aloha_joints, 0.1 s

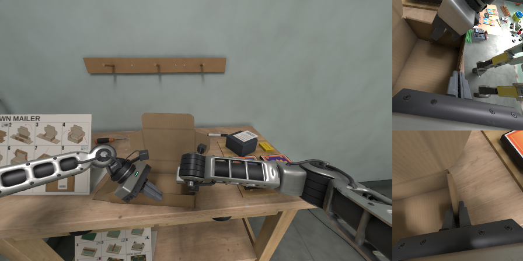R joints 69 19 -83 103 -142 94 89, 491 -36 922, 54 -8 -84, -16 -99 -1, 9. L joints 79 49 -93 100 -63 55 -62, 428 91 936, -9 -66 -75, -99 15 -2, 3. Torso joints 428. Base. Camera 128 -8 1330, 88 -7 -47, -8 -100 0
[1.385, 0.863, -1.622, 1.737, -1.092, 0.961, -1.090, 0.02, 1.208, 0.335, -1.448, 1.791, -2.481, 1.633, 1.548, 0.08, 0.428, 0.000, 0.000, 0.000]

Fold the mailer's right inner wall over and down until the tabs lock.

[1.379, 0.852, -1.620, 1.721, -1.074, 0.982, -1.111, 0.00, 1.196, 0.331, -1.462, 1.761, -2.498, 1.618, 1.554, 0.08, 0.427, 0.000, 0.000, 0.000]
